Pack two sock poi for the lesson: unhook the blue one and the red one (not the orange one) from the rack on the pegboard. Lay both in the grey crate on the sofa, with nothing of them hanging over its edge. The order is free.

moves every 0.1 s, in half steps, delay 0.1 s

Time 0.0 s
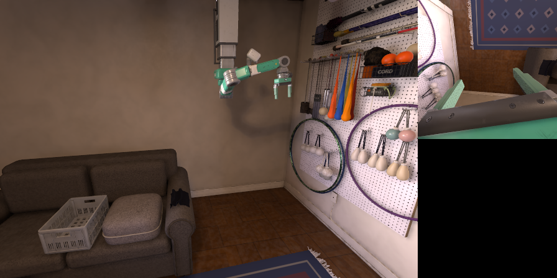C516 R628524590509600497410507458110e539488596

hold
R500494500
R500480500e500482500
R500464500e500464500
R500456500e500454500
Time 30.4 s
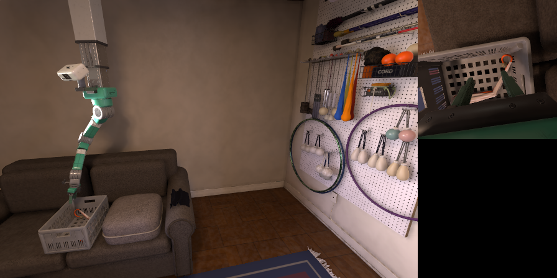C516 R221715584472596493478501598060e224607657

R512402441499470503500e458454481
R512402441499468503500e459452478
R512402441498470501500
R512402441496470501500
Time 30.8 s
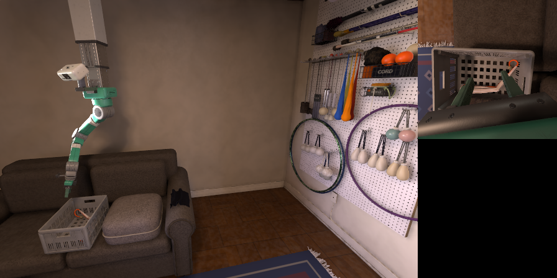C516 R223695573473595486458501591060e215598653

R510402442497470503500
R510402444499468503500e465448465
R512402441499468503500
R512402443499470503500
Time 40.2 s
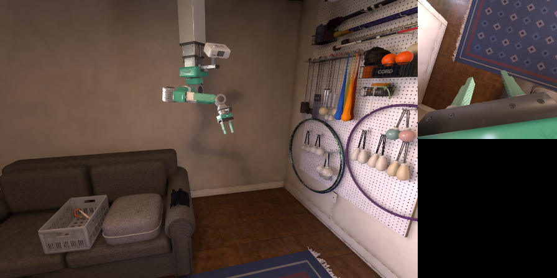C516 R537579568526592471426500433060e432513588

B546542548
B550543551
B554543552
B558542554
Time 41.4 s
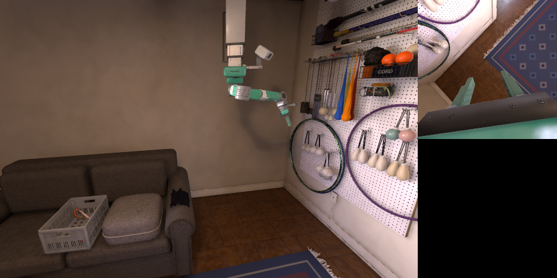C516 R663579624536592486464500407060e558513595

B559516547
B555513543
B551511541
B546508537
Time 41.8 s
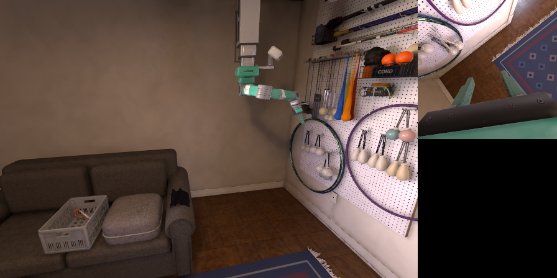C516 R695579643538592491477500403060e597513601

B541506533
B535504527
B529502523
B523501518
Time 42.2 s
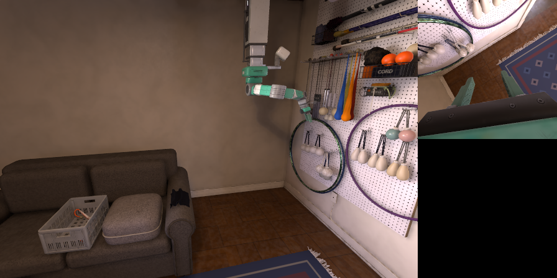C516 R715579656538592494486500401060e623513606

B516501513
B510501508
hold
hold
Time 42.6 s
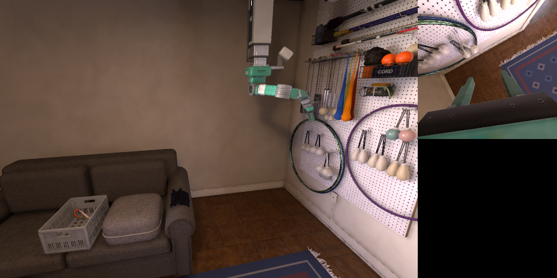C516 R723579661538592496489500401060e634513609

hold
hold
R500498500
R505484503499500498500
R511464502500498494500
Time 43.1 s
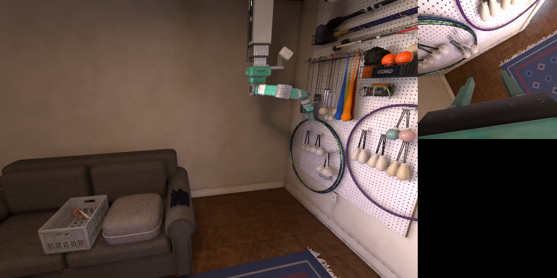C516 R722579661539592496489500401060e634513609

R521436506500498487500
R526412508501498483500
R532396512500496481500
R534390512500496481500
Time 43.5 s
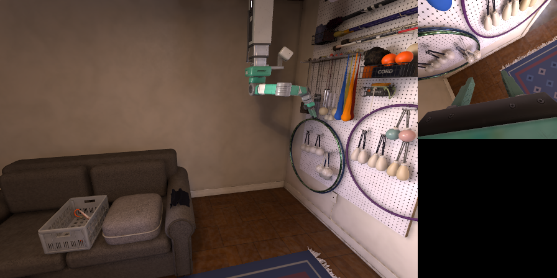C516 R726567662546589496490500400060e634509608

R536388513500496481500
R535386511499496479500e504452507
R535386511499496479500
R534386512499496479500
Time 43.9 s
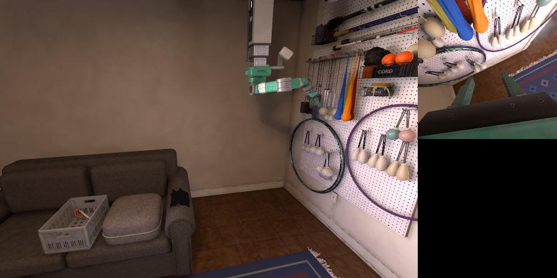C516 R733544665557582497493501400060e635500609

R534384514501496478500
R534386512501496478500e505464509
R535384511499494479500e508460512
R534386512499496479500e511462513
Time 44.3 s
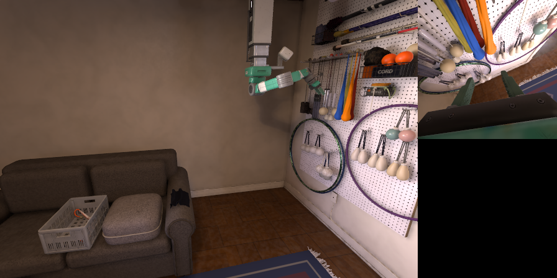C516 R740520667569573499496502400060e636492611

R534386512499496479500e513466514
R534386512499496479500e514466516
R534386512499496479500e514468516
R534386512501496478500e517468520
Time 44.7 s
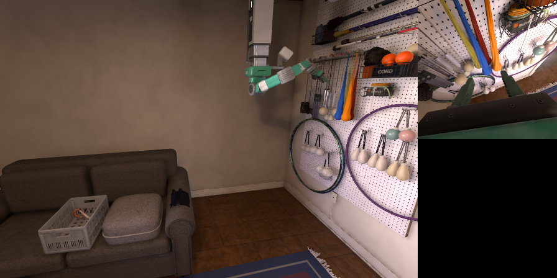C516 R747496670578562501500501400060e639484614

R534384512501496478500e518466521
R534382512499496477500
R532384512499496477500
R532386512499496479500e534484524
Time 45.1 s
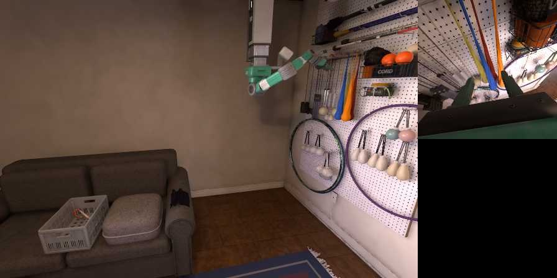C516 R754472672586550503503501400060e643477619

R534384512499496479500e543492528
R535388511499496479500e541486533
R544406511500498481500e540482537
R556424510501498485500e557496544
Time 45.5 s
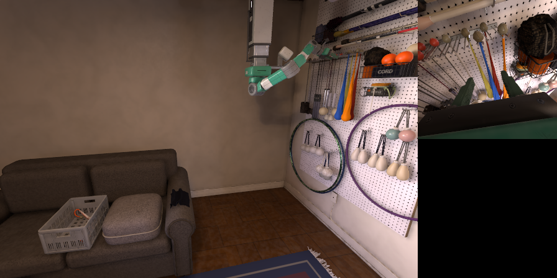C516 R761449675592538506506500400060e650474625

R570450508e565502550
R578474505
R565488503
R546496504499502498500
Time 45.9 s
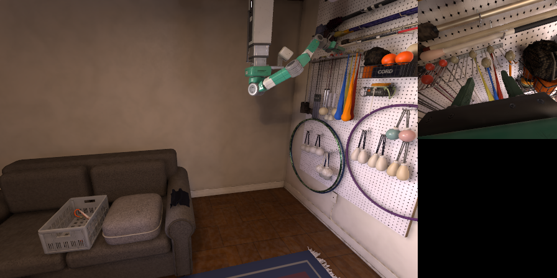C516 R774437676594532507508501400060e662472635

R522500501
hold
hold
R502500499
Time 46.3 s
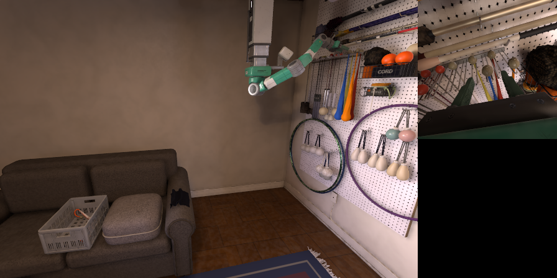C516 R780436677595531507507500400060e666472639

hold
hold
R513506502500500500497
R528510503
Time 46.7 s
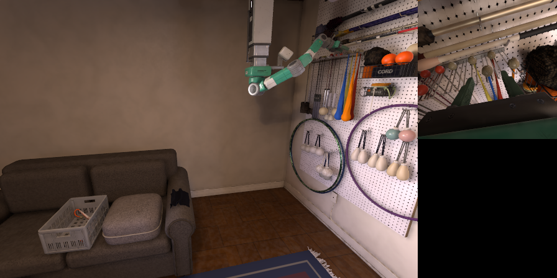C516 R780436677595531506507500400060e666472639

R547516503499500498491
R558518503499500498489
R554518505
R539512504
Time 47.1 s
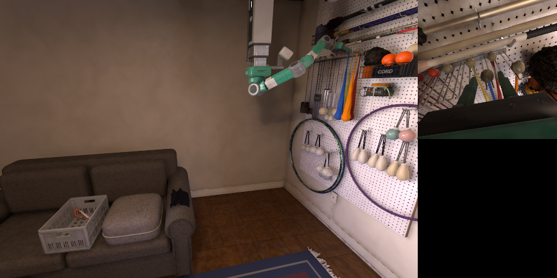C516 R789439677595531507507500400046e671473644

R521508499
R506502500
hold
R500498500500500500460
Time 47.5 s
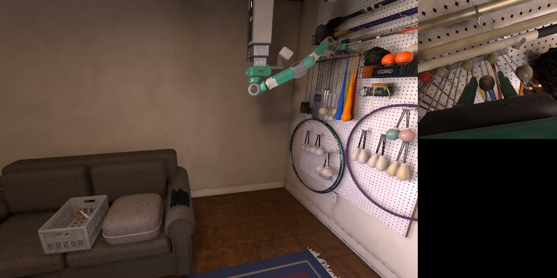C516 R794441678595531507507500400046e674474647

R500500500500500500460
R500500500500500500468
hold
hold
